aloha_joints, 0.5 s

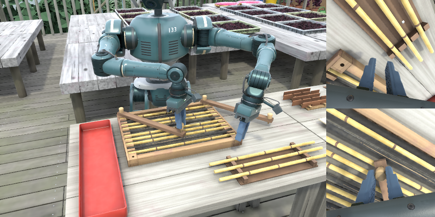R joints 86 3 -89 74 -96 85 16, 487 67 884, 5 7 -100, 82 -57 0, 20. L joints 92 43 -99 70 -78 70 -106, 596 266 890, 15 -22 -96, 73 -63 26, 19. Torso joints 342. Base. Camera 1347 -23 1429, -88 2 -48, 4 100 -2
[1.605, 0.758, -1.720, 1.225, -1.361, 1.225, -1.857, 0.17, 1.497, 0.049, -1.552, 1.288, -1.670, 1.483, 0.279, 0.18, 0.342, 0.000, 0.000, 0.000]

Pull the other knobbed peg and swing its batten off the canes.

[1.635, 0.757, -1.763, 1.139, -1.398, 1.300, -1.556, 0.17, 1.491, -0.018, -1.570, 1.558, -1.671, 1.489, 0.240, 0.00, 0.342, 0.000, 0.000, 0.000]
